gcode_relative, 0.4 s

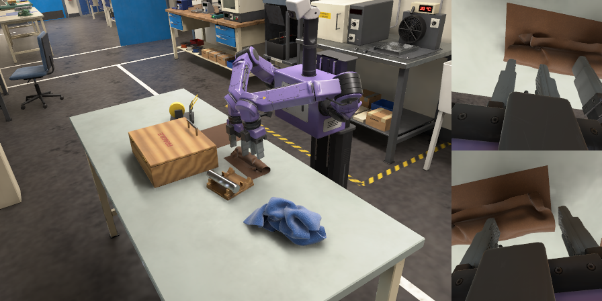R 496 108 925, 0 1 -100, 3 -100 -1, 84. L 488 238 958, -14 0 -99, 4 -100 0, 30. Base. Camera 1118 1264 1644, -38 -79 -48, -88 47 -8

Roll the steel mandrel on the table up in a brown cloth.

T1 G91 G1 X0.8 Y-0.5 Z-0.1
